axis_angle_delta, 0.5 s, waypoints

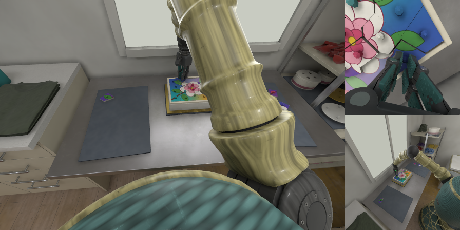R 747 -506 883, 0 0 -100, 99 15 0, 11. Base. Head -32 50. Camera 116 -41 1430, 55 -34 -77, -52 -85 0

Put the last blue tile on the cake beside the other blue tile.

position: 0.0 0.1 -0.4; gripper: 0.9
base: 0.0 0.0 0.0
